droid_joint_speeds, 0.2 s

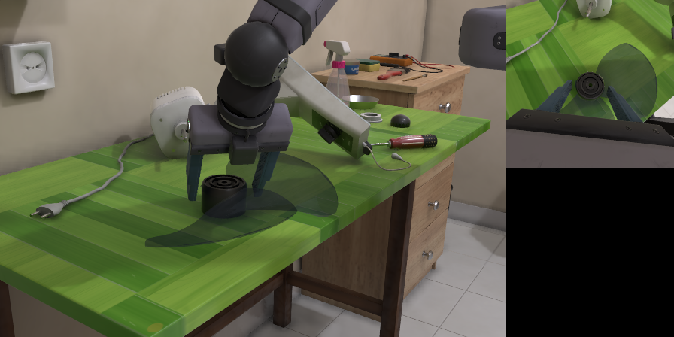R joints -66 74 62 -41 63 -47, 400 379 39, 47 -39 -79, -65 -76 -1, 88. Torso joints 840. Camera -104 1023 336, 55 -78 -31, -81 -58 1

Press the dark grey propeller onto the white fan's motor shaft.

[0.01, 0.02, 0.00, -0.01, -0.01, 0.00, 0.32, 0.000]
